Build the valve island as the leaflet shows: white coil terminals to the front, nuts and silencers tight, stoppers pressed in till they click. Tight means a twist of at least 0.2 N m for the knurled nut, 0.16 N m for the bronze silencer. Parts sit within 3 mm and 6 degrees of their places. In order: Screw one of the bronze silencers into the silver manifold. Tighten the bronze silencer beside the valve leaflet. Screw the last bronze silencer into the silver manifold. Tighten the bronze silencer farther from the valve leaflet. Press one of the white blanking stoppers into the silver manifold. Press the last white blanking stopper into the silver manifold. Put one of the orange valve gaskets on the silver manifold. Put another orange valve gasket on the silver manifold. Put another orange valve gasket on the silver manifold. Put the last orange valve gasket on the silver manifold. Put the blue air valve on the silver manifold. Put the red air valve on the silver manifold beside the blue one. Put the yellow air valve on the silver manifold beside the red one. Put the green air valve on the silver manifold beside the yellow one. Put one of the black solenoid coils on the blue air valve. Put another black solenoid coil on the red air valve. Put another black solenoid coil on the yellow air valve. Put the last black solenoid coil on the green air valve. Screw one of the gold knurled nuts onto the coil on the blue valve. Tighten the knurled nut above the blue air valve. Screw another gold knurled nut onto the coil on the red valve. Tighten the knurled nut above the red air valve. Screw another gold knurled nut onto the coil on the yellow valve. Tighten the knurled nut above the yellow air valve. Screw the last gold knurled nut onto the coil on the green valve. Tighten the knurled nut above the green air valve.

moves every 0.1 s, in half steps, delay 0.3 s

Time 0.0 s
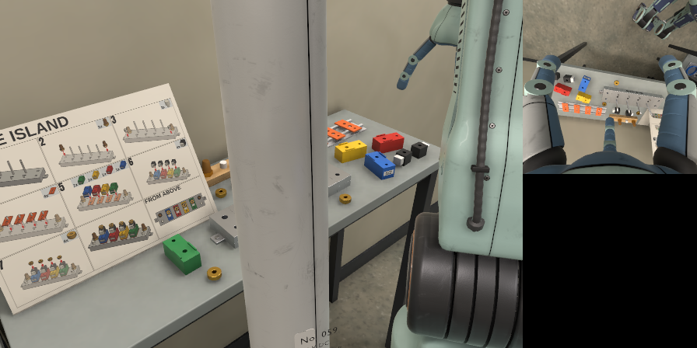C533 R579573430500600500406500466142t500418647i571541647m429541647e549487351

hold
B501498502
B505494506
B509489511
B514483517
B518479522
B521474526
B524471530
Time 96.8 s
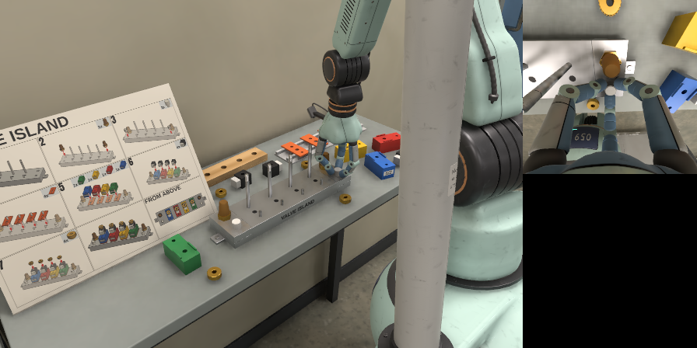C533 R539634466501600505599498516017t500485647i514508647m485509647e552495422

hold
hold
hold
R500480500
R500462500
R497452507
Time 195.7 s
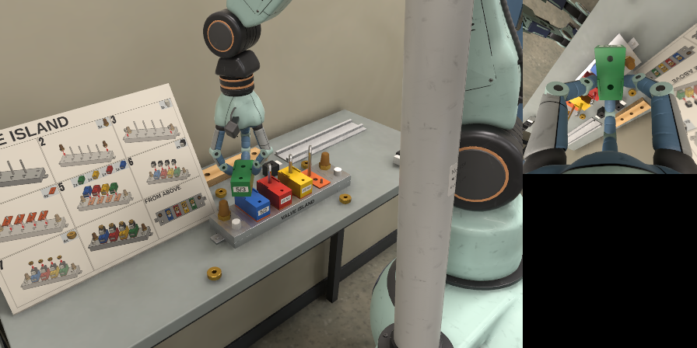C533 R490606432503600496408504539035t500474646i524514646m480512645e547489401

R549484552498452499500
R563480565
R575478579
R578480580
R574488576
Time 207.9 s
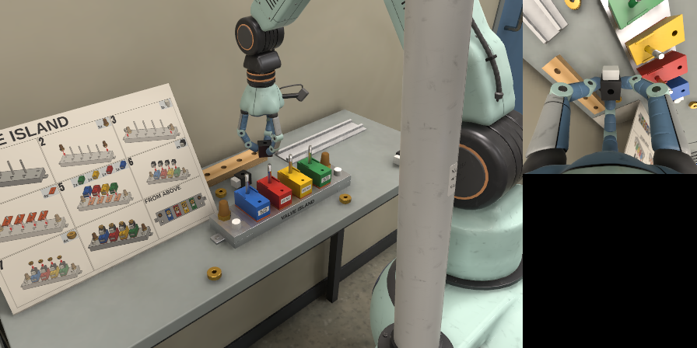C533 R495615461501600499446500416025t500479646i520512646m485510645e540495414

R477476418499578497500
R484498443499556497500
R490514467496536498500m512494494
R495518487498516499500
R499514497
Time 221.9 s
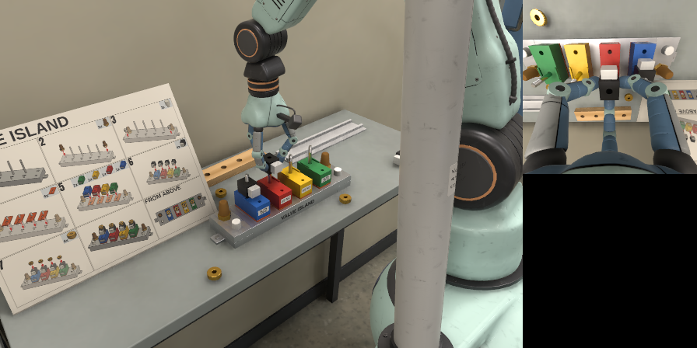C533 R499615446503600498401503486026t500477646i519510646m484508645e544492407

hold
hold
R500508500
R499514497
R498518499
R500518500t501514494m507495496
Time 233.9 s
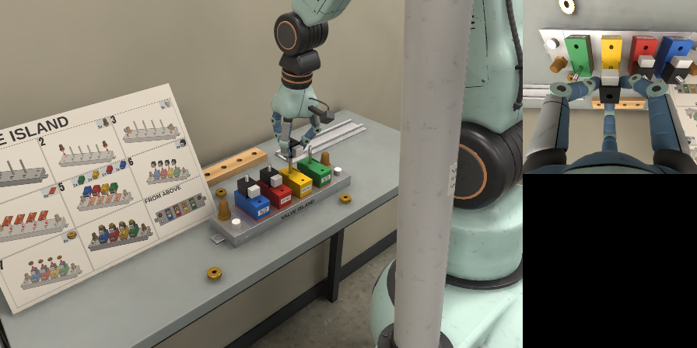C533 R511612455494599510402496482028t500478646i520511646m481510646e554487402

R500514500
R500512500
R500512500
R500508500
R500508500
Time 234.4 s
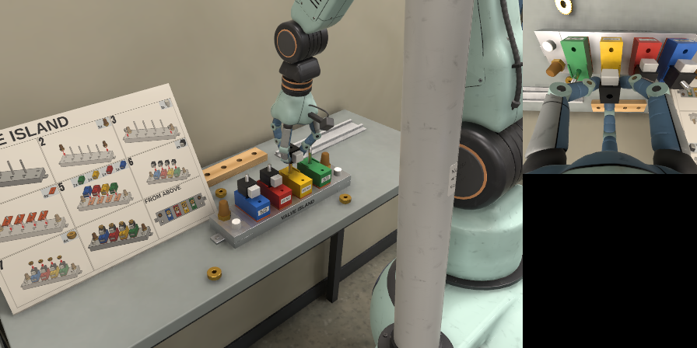C533 R511616455494599510402496483028t500478646i520511646m482510646e552488405

hold
Ri487488493m511492495
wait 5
R500502500
R500498500
R500498500
hold
R501502498
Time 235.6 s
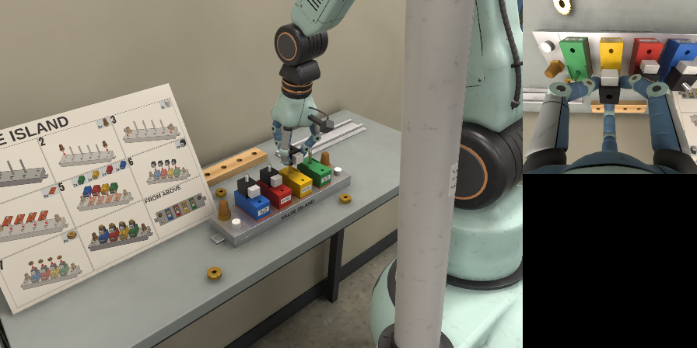C533 R511617455494599510402496483028t500478646i520511646m481510646e552488405

R501506498
R500506500
R500504500
hold
hold
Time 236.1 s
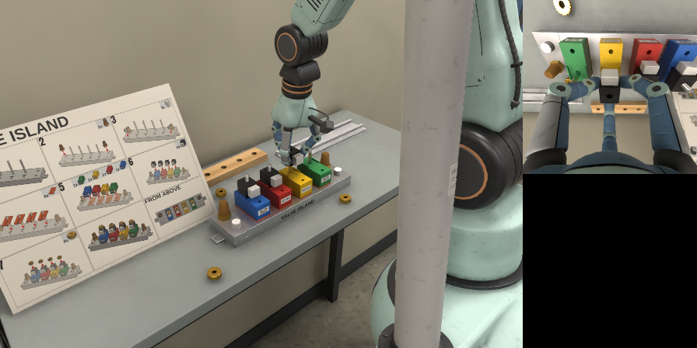C533 R511617455494599510402496483028t500478646i520511646m482510646e551489405

R500500500
Ri487488492m510493495
hold
R500506500500502500500
R500514500
R500518500
R500520500
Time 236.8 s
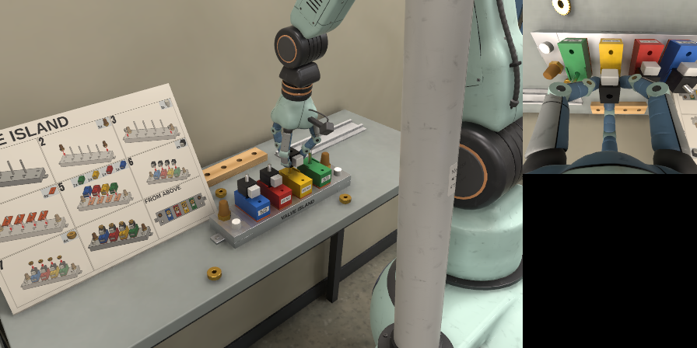C533 R511618455494599510402496483028t500478646i520511646m482510646e551489406

R500516500
R500514500
R500512500
R500510500
hold
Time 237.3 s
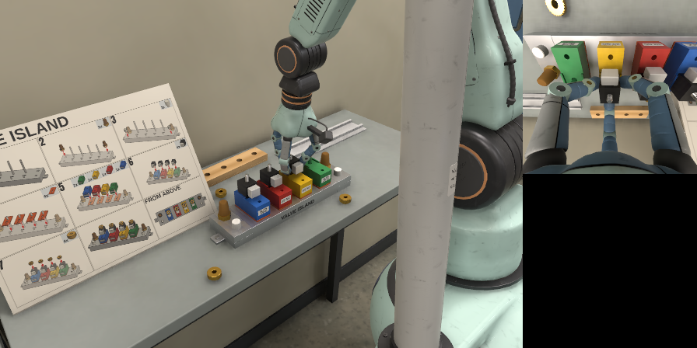C533 R511623455494599510401496483028t500478646i520511646m482510646e548491409

Rt501513495i486488492m509492496
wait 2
R500502500
R498496499
hold
R500500500500498500500t501514494m509493496
R500502500
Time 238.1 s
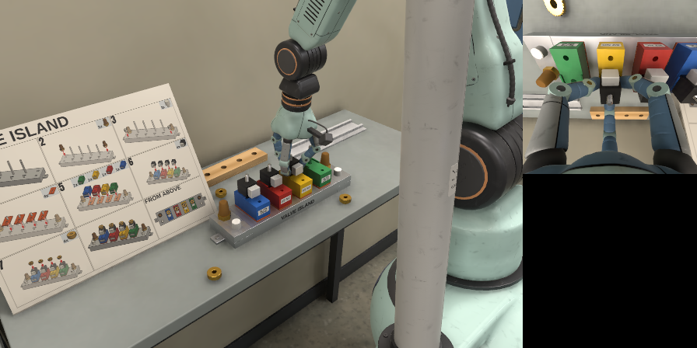C533 R511623455494599511401496483028t500478646i520511646m482510646e548491409

R500504500
R500506500
R500506500
hold
R500504500
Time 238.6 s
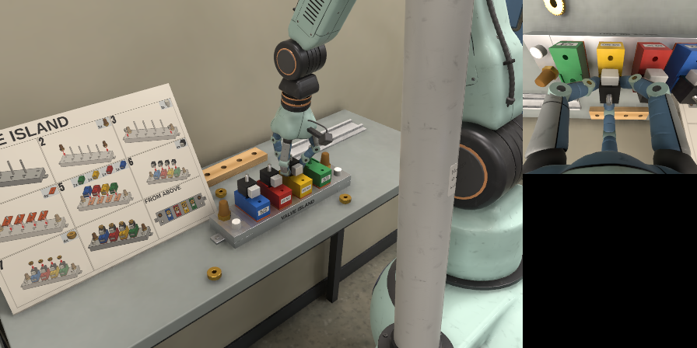C533 R511624455494599511402496482028t500478646i520511646m481509646e548491409

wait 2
Rt500507497i494494497m505497498
Rt500501500i499500500m501500500
Rt500498500i502501500m498501500
Rt500497500i503502500m497502500
hold
Rt500498500i503501501m498501500
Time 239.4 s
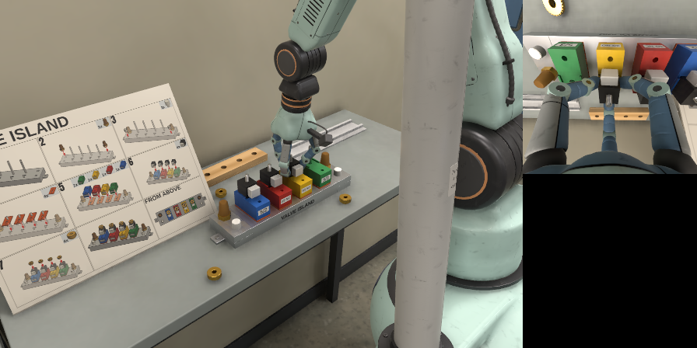C533 R511624455494599510402496482030t500476646i520511645m480510646e548491409

Ri504502502
hold
Ri505502502
hold
Ri506503502
hold
Ri506503503
Ri507503503
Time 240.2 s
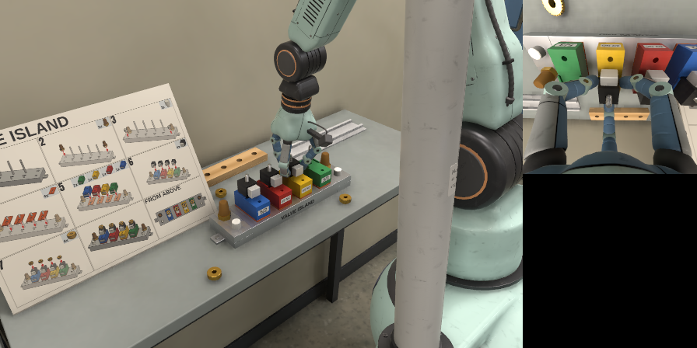C533 R511624455494599510402496482035t500473646i521512644m477511646e547491410

R500494500
R500476500i507503503
R504458502i501501501m498502500
R511450505i497499499
R530458516t500497500i499500499m497503500
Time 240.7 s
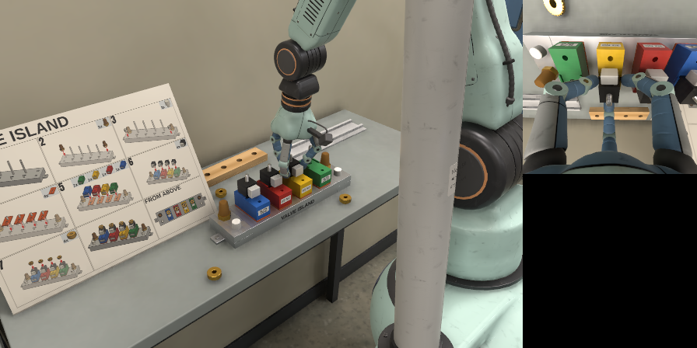C533 R511622455494599510402496482039t500473646i527514647m477511646e549490408

R562474532
R591492547i501501500m498502500
R605506555
R608514557
R597514552501502498500
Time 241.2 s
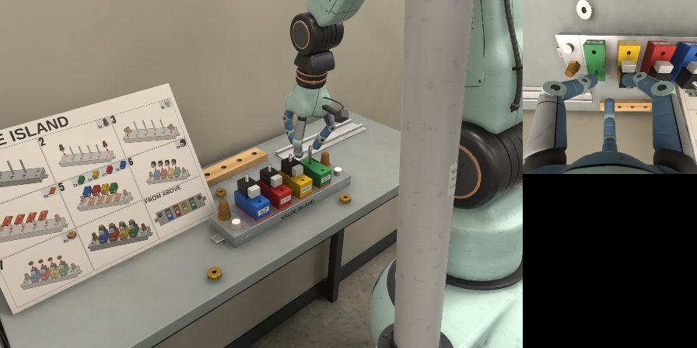C533 R524613461493599510402495482043t500470646i526514646m474514646e557487403

R584512543498518499500
R557510529497550503500
R544508524494580504500
R539506521493596506500
R540506522493604506500
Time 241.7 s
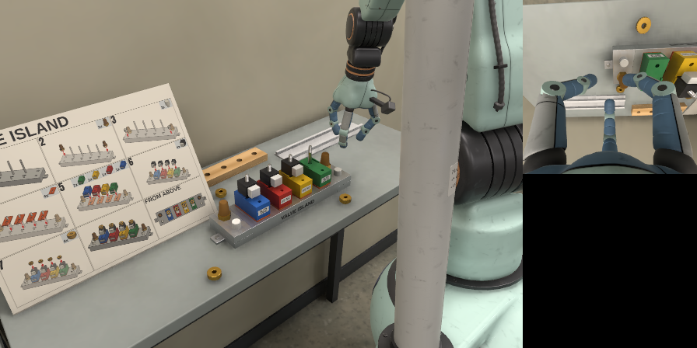C533 R548616473493599509400493501044t500470646i526515646m474515646e560489410

R543506521492608508500
R542506523492606508500
R542508523493608506500
R540506522494608504500
R541506520493606506500
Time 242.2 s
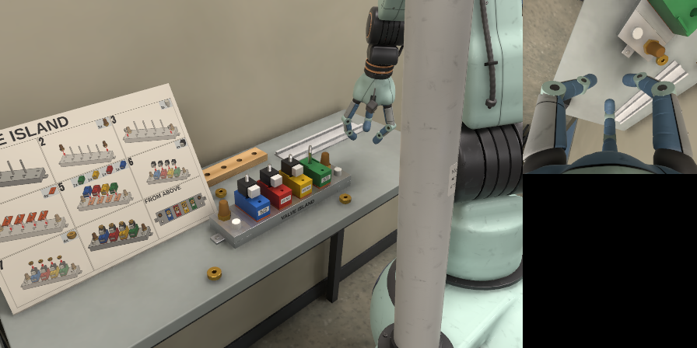C533 R559618480495600507447491584044t500470646i526515646m474515646e563491416

R543506521493608506500
R542506523494608504500
R542506523494610504500
R543506521494610504500
R544506524495610502500
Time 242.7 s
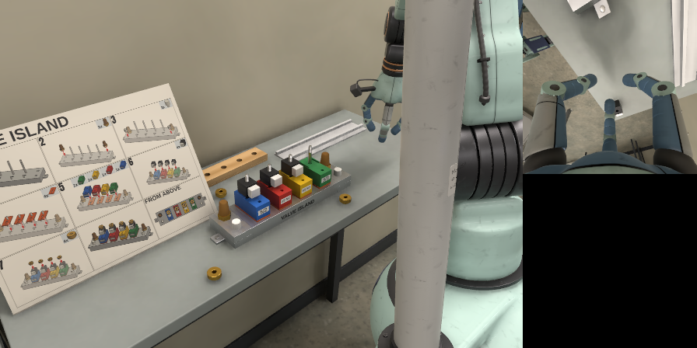C533 R571619486496600505545497589044t500470646i526515646m474515646e566493423

R542506523495608502500
R542506523497610501500
R542508523497610501500
R542510523496610500500
R543512521496610500500
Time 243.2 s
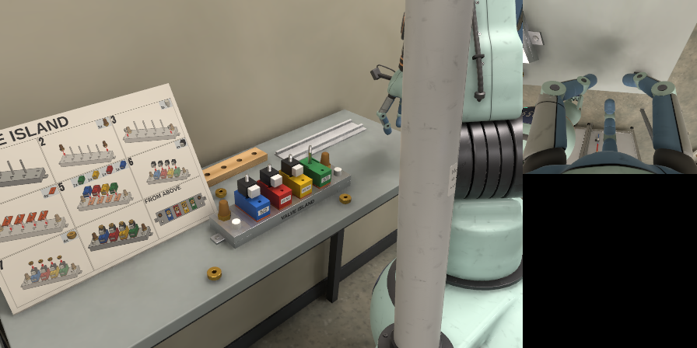C533 R583621492498600503600502505044t500470646i526515646m474515646e571497430

R541514520497610501500
R539516520498610499500
R531520518496600498500
R521524512498582499500
R512526507499560497500
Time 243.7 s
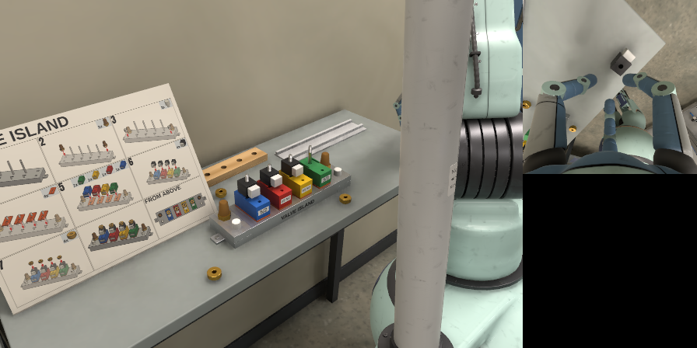C533 R595625498499600501553501415044t500470646i526515646m474515646e576502437

R505524502501530498500
R500518500500508500500
R500510500
hold
hold
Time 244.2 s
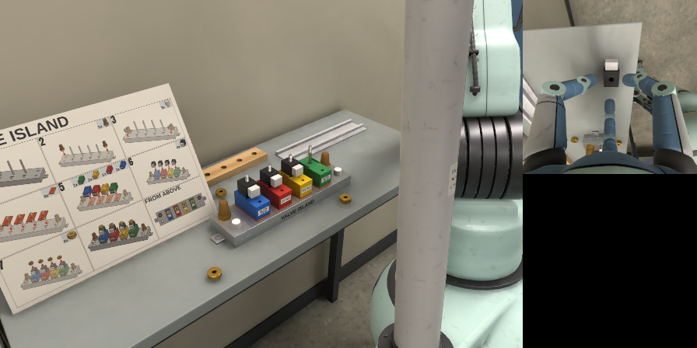C533 R598631499500600500510500400044t500470646i526515646m474515646e578506442

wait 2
R501510498
R500522496
R500530496
R501532498
R500526500
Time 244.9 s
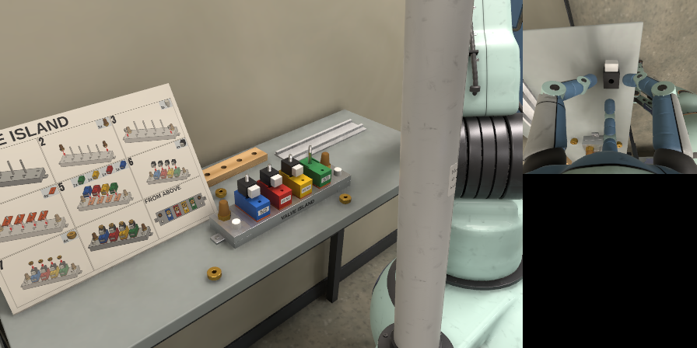C533 R598633499500600500510500401044t500470646i526515646m474515646e579507443

R500516500
R500508500
hold
hold
Rt500504500i496498500m504498500
